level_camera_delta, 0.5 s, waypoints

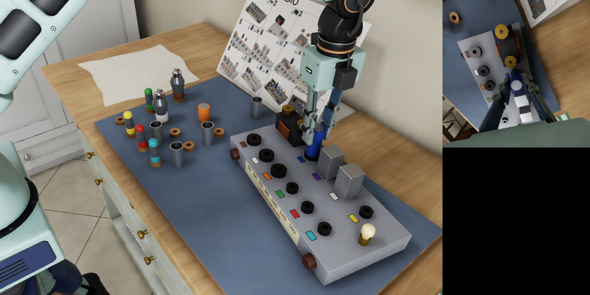R 197 465 584, 0 100 0, 92 0 40, 28. Base. Camera 600, 0 66 75, 100 0 0

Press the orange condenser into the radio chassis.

R500500500500500500517 B500500500
